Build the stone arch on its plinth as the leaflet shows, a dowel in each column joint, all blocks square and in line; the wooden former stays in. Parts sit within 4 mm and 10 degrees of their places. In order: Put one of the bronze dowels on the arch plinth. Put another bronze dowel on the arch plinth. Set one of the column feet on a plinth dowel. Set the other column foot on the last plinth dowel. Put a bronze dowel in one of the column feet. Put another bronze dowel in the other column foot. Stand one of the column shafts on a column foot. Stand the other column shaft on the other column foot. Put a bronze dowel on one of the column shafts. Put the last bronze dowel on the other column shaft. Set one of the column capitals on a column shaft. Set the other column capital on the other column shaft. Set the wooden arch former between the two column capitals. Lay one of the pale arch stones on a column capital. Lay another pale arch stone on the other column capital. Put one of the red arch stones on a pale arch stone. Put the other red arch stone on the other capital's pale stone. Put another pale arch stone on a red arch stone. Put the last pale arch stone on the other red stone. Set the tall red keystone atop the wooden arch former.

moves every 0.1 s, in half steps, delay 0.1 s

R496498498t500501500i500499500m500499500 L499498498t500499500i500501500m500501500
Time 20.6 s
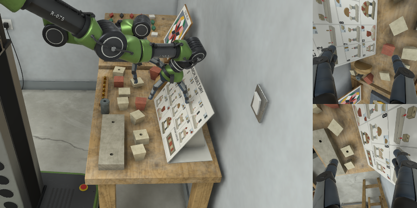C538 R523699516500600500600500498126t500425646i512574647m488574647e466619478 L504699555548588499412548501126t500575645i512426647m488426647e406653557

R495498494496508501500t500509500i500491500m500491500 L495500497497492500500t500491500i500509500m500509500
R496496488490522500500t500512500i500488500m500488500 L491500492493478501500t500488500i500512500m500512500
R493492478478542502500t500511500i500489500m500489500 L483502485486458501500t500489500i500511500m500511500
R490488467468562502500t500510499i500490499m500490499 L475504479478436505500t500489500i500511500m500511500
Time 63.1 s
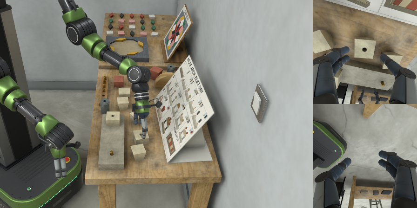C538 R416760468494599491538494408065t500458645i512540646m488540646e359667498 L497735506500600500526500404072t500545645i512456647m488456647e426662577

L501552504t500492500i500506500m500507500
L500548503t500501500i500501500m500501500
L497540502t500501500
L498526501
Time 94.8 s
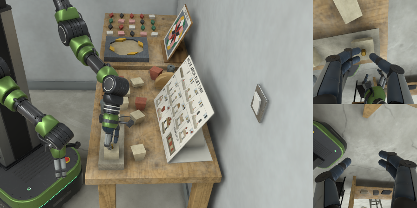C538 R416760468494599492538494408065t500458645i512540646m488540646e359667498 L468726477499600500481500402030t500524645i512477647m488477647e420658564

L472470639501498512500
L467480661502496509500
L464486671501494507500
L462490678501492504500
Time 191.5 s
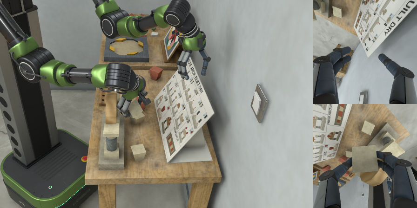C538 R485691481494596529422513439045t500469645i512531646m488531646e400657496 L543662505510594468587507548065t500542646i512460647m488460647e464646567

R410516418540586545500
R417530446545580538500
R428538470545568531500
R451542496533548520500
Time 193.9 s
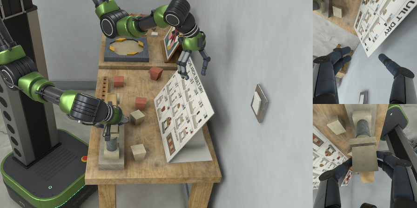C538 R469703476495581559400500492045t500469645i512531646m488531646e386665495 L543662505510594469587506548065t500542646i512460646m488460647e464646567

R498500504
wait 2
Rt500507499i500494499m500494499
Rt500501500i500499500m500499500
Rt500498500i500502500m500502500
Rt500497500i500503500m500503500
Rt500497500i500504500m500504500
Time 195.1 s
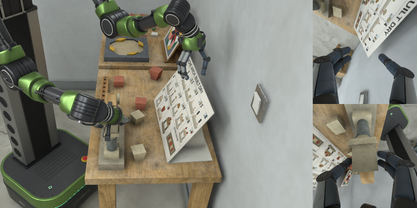C538 R469703476495580559400500492060t500461645i512538646m488538646e386665495 L543662505510594469587506548065t500542646i512460647m488460647e464646567

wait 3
R498484491 L483516511507498505500
R498470478 L468538520514496512500
R498454458494502499500 L442572533526494520500
R493448439489502496500 L422600546537492527500
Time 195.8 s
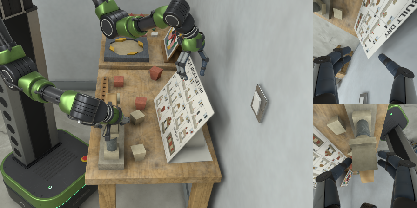C538 R469701474495581559400500492060t500461645i512538646m488538646e387664494 L540665506508596472587507550065t500542646i512460646m488460647e463647567

R484450408477506493500 L406618556542492531500
R470458378466512489500 L400626561546490533500
R461466353454520487500 L395630564548490531500
R453474341448526485500 L394632563548492528500
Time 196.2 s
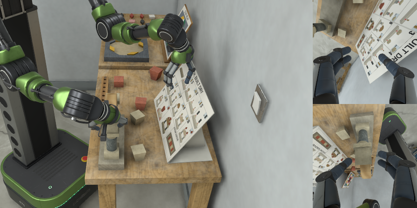C538 R467694460500587549400503496060t500461645i512538646m488538646e386663489 L527683515493600493583509555065t500542646i512460647m488460647e457652568

R453478336443530486500 L393632564547494527500
R451482335442532487500 L394634566544494524500
R450482336442532487500 L394634566542496521500
R450484343442532487500 L398636565539498517500
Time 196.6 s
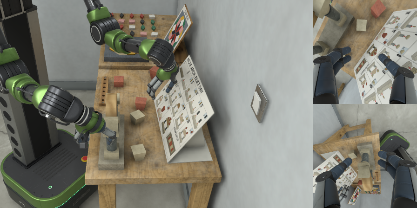C538 R460691434513597521401511509060t500461645i512538646m488538646e380664486 L510703524479596517579507560065t500542646i512460647m488460647e450658570

R457486368449528490500 L401636562534502514500
R466490399458522492500 L411634558529504511500
R479492438473514495500 L432616543521504507500
L455592530
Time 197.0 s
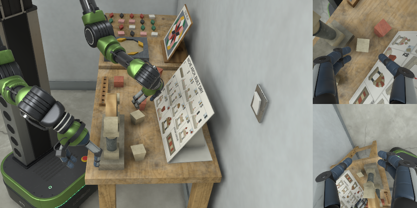C538 R454689413520598494404520519060t500461645i512538646m488538646e377665486 L495724534472590534580502561065t500542646i512460647m488460647e444662573

R497498490 L478558517
hold
hold
hold
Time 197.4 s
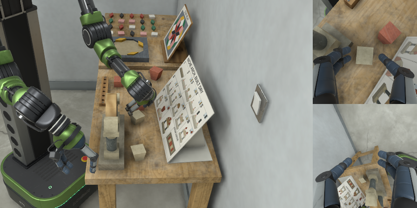C538 R453689410520597490405522520060t500461645i512538646m488538646e377665486 L492733536472588538580500560065t500542646i512460647m488460647e443662573

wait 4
R501498504 L501500504
hold
hold
L500498503
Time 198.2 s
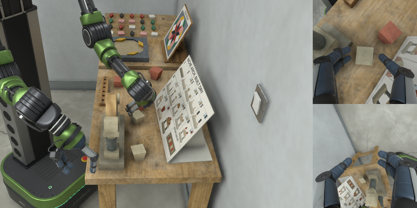C538 R454689410520597490405522520060t500461645i512538646m488538646e377665486 L492734537472588537580500560065t500542646i512460647m488460647e443662573

hold
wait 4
L500518503500502500500t500499500i500501500m500501500
L501536502t500493499i500505500m500505500
L500552500t500498500i500501500m500501500
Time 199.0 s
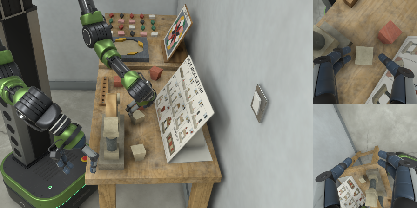C538 R454689410520597490405522520060t500461645i512538646m488538646e377665486 L492736537472588538580500560063t500540646i512461647m488461647e444662572

L502556499t500492499i500506500m500506500
L500552500t500500501i500501500m500501500
L500542503t500501500
L500528503t500502500
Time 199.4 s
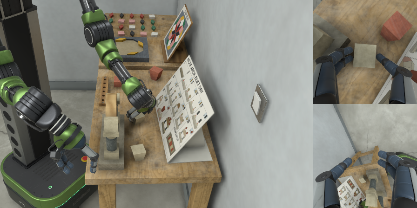C538 R454689410520597490404522520060t500461645i512538646m488538646e377665486 L492743536472588538580500559055t500536646i512464647m488464647e446659569

hold
hold
L500500503500500500500t500496500i500504500m500504500
Lt500495500i500505500m500505500
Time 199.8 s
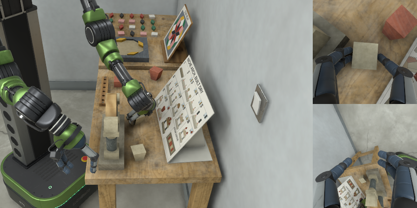C538 R454689410520597490405522520060t500461645i512538646m488538646e377665486 L492746536472588538580500559056t500537645i512464647m488464647e448657567

Lt500495500m500505500
Lt500495500i500505500m500505500
Lt500495500i500501500m500501500
Lt500498500i500502500m500502500
Lt500492498i500506499m500506499
Lt500487497i500511498m500511498
Lt500485496i500513497m500513497
Lt500485496i500514497m500514497
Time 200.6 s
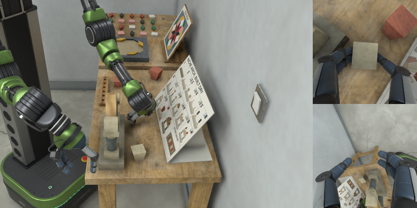C538 R454689410520597490404522520060t500461645i512538646m488538646e377665486 L492746536472588538580500560045t500531645i512469646m488469647e448656566

Lt500485496
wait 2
L497484502
L497470502
L500450503496498498500
L501436502491496495500
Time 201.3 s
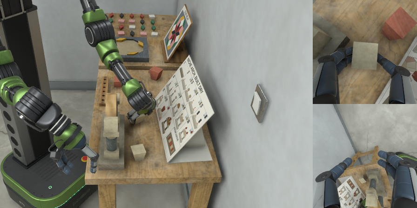C538 R454689410520597490404522520060t500461645i512538646m488538646e377665486 L492743536472588538580500560045t500531645i512469647m488469647e446659569

L502428503483494491500
L500424503474492487500
L495424504466492483500
L494424505460492481500
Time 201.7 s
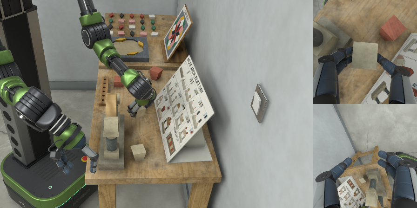C538 R454689410520597490404522520060t500461645i512538646m488538646e377665486 L493734536476593528578502562045t500531645i512469647m488469647e442665576

L491422505453494479500
L488420504447496475500
L485416507442500472500
L479412506436500467500
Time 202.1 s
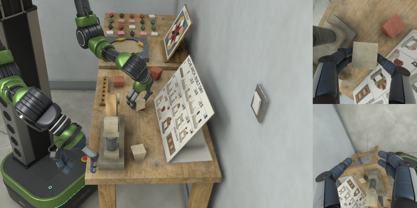C538 R454689410520597490404522520060t500461645i512538646m488538646e377665486 L492721535488599500577509563045t500531645i512469647m488469647e431674592

L473404508429502462500
L465396507421504458500
L452390507414510456500
L437390507413520454500
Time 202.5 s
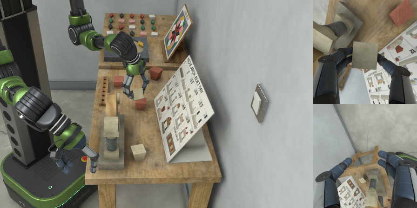C538 R454689410520597490404522520060t500461645i512538646m488538646e377665486 L488707535509592462581516556045t500531645i512469647m488469647e416679610

L412406501424540455500
L392430496441558455500
L386466485461568457500
L397500476478568462500
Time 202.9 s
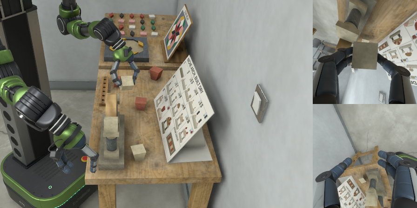C538 R453689411520597490405522520060t500461645i512538646m488538646e377665486 L474694534514570430595510529045t500531645i512469647m488469647e398676633

L428526470487550474500
L461538470
L484532477498514494500
hold
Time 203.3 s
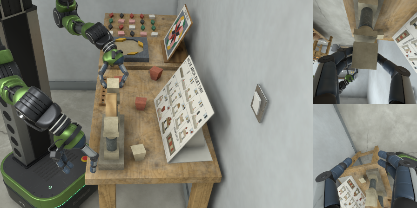C538 R454689410520597490404522520060t500461645i512538646m488538646e377665486 L465698529506566425600500508045t500531645i512469647m488469647e395674640

hold
hold
hold
hold
hold
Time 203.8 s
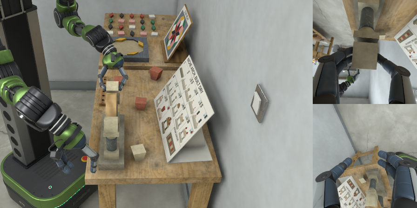C538 R454689410520597490404522520060t500461645i512538646m488538646e377665486 L465699528505566425600500507045t500531645i512469647m488469647e395674640

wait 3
L498500501
L499502498
L499504496
L498506494
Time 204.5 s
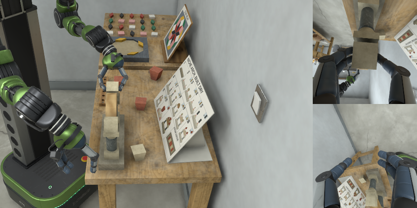C538 R454689410520597490404522520060t500461645i512538646m488538646e377665486 L465700528505566425600500507045t500531645i512469647m488469647e395674639

L499506493
L498506494
L499506493
L499508493
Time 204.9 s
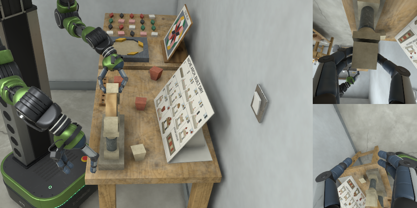C538 R454689410520597490404522520060t500461645i512538646m488538646e377665486 L465701527505566425600500507045t500531645i512469647m488469647e396675639

L499508493
L499510493
hold
hold
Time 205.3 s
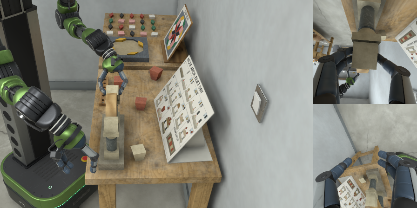C538 R454689410520597490404522520060t500461645i512538646m488538646e377665486 L465703525505566425600500507045t500531645i512469646m488469647e397675638

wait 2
L499502498t500492499i500507499m500507499
Lt500501500i500501500m500501500
Lt500502500i500498500m500498500
Lt500503500i500497500m500497500
Lt500503500i500496500m500496500
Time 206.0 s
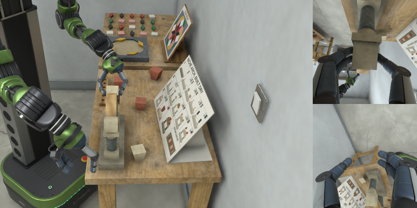C538 R454689411520597490404522520060t500461645i512538646m488538646e377665486 L465703525505566425600500507049t500533645i512467647m488467647e397675638

Lt500507500i500493500m500494500
Li500495500
hold
hold
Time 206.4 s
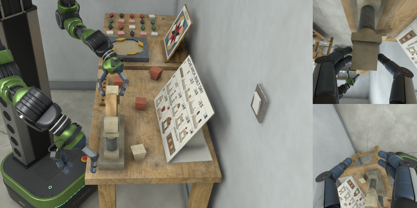C538 R454689410520597490404522520060t500461645i512538646m488538646e377665486 L465703525505566425600500507061t500540645i512462647m488462647e397675638

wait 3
L498486514
L497474528t500502500i500498500m500498500
L496462549506502498500
L493462569515502493500
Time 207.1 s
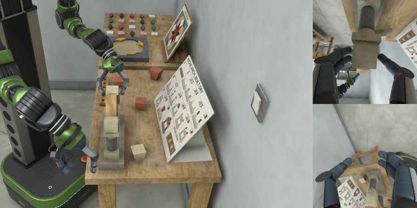C538 R454689410520597490404522520060t500461645i512538646m488538646e377665486 L465701527505566425600500507063t500541645i512461647m488461647e396674639

L493480597534504491500
L491504624553504489500
L493528643567502491500
L496546653575498495500
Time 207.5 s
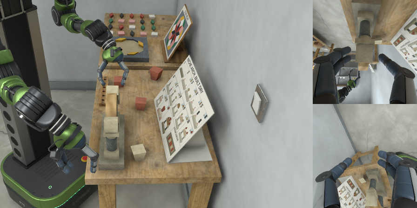C538 R454689411520597490404522520060t500461645i512538646m488538646e377665486 L464699541507578437600494505065t500542645i512460647m488460647e390672644

L498556656577494498500
L500564658580492501500
L500568658581492505500
L500572658582490507500
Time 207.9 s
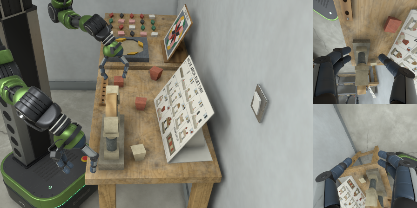C538 R454689410520597490404522520060t500461645i512538646m488538646e377665486 L464708566509596472600491504065t500542645i512460647m488460647e386670646

L500574655581490510500
L500576652583490511500
L500582645582492514500
L498586634578494515500
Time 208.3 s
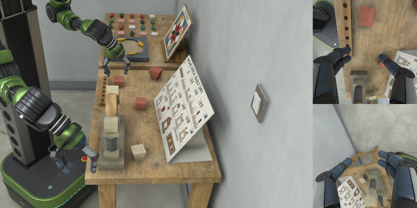C538 R454689410520597490404522520060t500461645i512538646m488538646e377665486 L464720590505599514600494506065t500542645i512460647m488460647e385670644

L499582602561496513500
L499570567543498509500
L498548537
hold
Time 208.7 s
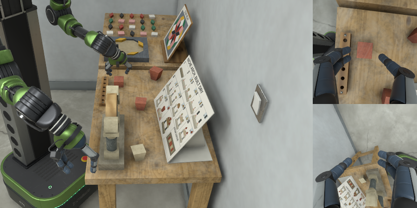C538 R454689410520597490404522520060t500461645i512538646m488538646e377665486 L464731606497590544600500507065t500542645i512460647m488460647e387672640

hold
hold
hold
hold
